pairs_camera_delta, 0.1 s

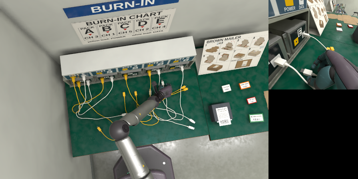R 202 -30 1594, -10 -34 94, 98 -20 4, 13, tips 15 27 124, 15 67 125, 7 43 74, -10 40 66, -21 39 59. Base. Camera 1581, 0 -19 -98

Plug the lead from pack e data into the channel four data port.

position x=-1 y=+1 z=+2 rotation rx=+0.1 ry=+0.0 rz=+0.0 grip=-1 thumb thumb_x=-1 thumb_y=+0 thumb_z=-1 index index_x=+0 index_y=+0 index_z=+0 middle middle_x=+0 middle_y=+0 middle_z=+0 ring ring_x=+0 ring_y=+0 ring_z=+0 little little_x=+0 little_y=+0 little_z=+0 | base forward=+0 left=+0 turn_left=+0.0
